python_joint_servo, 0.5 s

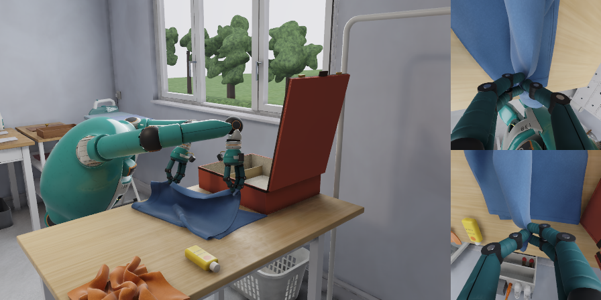R joints 129 57 -88 54 -90 100 150, 669 -329 141, 1 -26 -96, 61 77 -20, 0, tips 0 -2 144, 12 10 146, -12 10 145. L joints 120 27 -64 89 -71 82 -38, 390 -158 108, -31 -33 -89, -51 -73 45, 0, tips 0 2 144, 12 -10 147, -12 -10 145. Torso joints 333. Base. Camera 771 -1635 624, -10 96 -25, 100 10 -1
right.servo_j([2.244, 1.003, -1.531, 0.936, -1.567, 1.748, 2.612])
right.gripper.move(0.000)
right.move_thumb(0.000, -0.002, 0.144)
right.move_index(0.012, 0.010, 0.146)
right.move_middle(-0.012, 0.010, 0.145)
left.servo_j([2.087, 0.469, -1.123, 1.545, -1.239, 1.426, -0.660])
left.gripper.move(0.000)
left.move_thumb(0.000, 0.002, 0.144)
left.move_index(0.012, -0.010, 0.147)
left.move_middle(-0.012, -0.010, 0.145)
torso.move(0.333)
base.move(0.000, 0.000, 0.000)

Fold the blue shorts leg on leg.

right.servo_j([2.180, 0.966, -1.513, 0.953, -1.594, 1.606, 2.647])
right.move_thumb(0.000, 0.022, 0.128)
right.move_index(0.012, -0.011, 0.136)
right.move_middle(-0.012, -0.009, 0.136)
left.servo_j([1.998, 0.500, -1.122, 1.526, -1.222, 1.379, -0.640])
left.move_thumb(0.000, -0.022, 0.128)
left.move_index(0.012, 0.014, 0.135)
left.move_middle(-0.012, 0.007, 0.137)
